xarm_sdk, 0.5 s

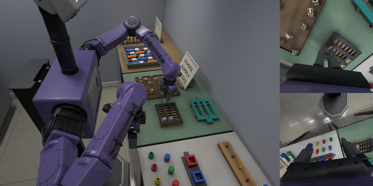R 298 -199 236, 0 0 -100, 0 100 0, 94. L 496 143 85, -1 1 -100, 51 -86 -1, 17. Base. Camera 307 -588 819, 3 73 -69, 100 -3 1
right.set_servo_cartesian([298.3, -198.8, 236.0, -179.9, 0.0, -180.0])
right.set_gripper_position(850)
left.set_servo_cartesian([495.8, 143.2, 84.8, -179.6, 0.1, 30.9])
left.set_gripper_position(154)
base.move(0.0, 0.0, 0.0)

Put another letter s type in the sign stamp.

right.set_servo_cartesian([298.2, -198.9, 235.9, -180.0, 0.0, -180.0])
left.set_servo_cartesian([540.1, 50.0, 84.8, -180.1, 0.2, 89.1])
left.set_gripper_position(102)
